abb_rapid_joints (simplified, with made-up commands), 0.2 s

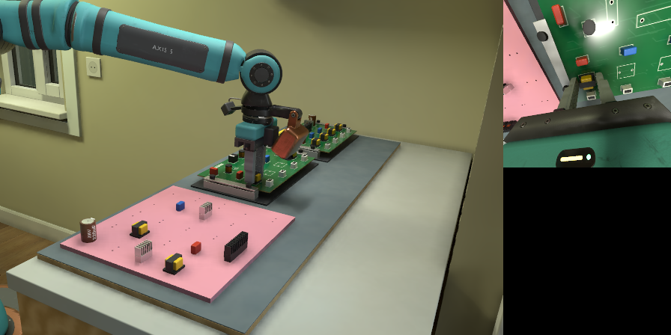R joints -21 8 94 0 79 30, 688 244 54, 0 0 -100, 14 99 0, 33. Camera 975 -674 409, -29 90 -33, 95 32 5
MoveAbsJ [-21.3,7.6,93.6,-0.1,78.6,29.6], v10, fine, tool0;
g_MoveTo 33.1;

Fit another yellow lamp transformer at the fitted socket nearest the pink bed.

MoveAbsJ [-21.3,7.7,93.7,-0.1,78.7,29.6], v10, fine, tool0;
g_MoveTo 37.8;
